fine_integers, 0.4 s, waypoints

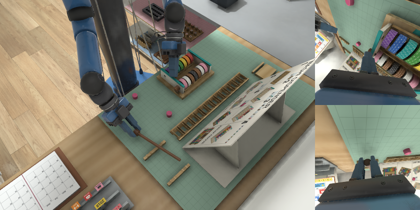R 473 -320 56, 62 14 -77, -22 98 0, 21. L 407 -60 100, 47 -48 -74, 0 84 -55, 0. Base. Camera 856 -507 832, -44 34 -83, 67 74 -5
47267,-32005,5649,-2654,24362,966,2058,40662,-5988,9957,-1896,25530,-7602,0,0,0,0

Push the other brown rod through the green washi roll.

41686,-30208,5747,-7850,23402,2884,0,40664,-5973,9936,-1885,25541,-7608,0,11,9,1
